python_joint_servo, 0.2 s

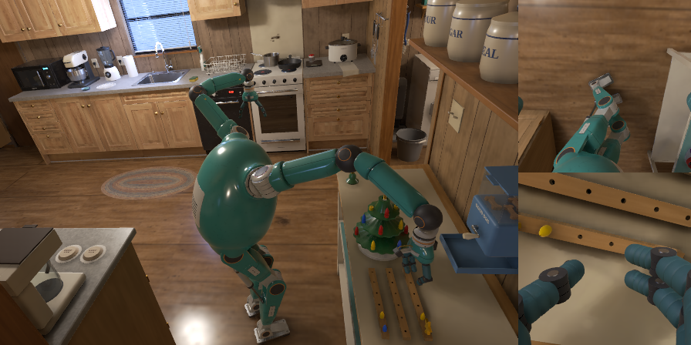R joints 132 60 126 62 47 75 18, 362 -702 134, 0 2 -100, 15 99 2, 31, tips 0 -25 146, 12 24 147, -12 23 147. L joints 75 146 -54 111 -52 93 -32, 237 525 270, 0 0 -100, 89 -46 0, 126, tips 0 75 145, 12 -74 147, -12 -74 147. Torso joints 435. Base. Camera -233 -1244 1000, 22 82 -53, 94 -32 -12
right.servo_j([2.297, 1.055, 2.204, 1.077, 0.812, 1.302, 0.316])
right.gripper.move(0.031)
right.move_thumb(0.000, -0.025, 0.146)
right.move_index(0.012, 0.024, 0.147)
right.move_middle(-0.012, 0.023, 0.147)
left.servo_j([1.315, 2.548, -0.945, 1.937, -0.908, 1.617, -0.565])
left.gripper.move(0.126)
left.move_thumb(0.000, 0.075, 0.145)
left.move_index(0.012, -0.074, 0.147)
left.move_middle(-0.012, -0.074, 0.147)
torso.move(0.435)
base.move(0.000, 0.000, 0.000)

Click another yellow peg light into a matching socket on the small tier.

right.servo_j([2.247, 1.118, 2.257, 0.988, 0.785, 1.308, 0.171])
right.move_index(0.012, 0.023, 0.147)
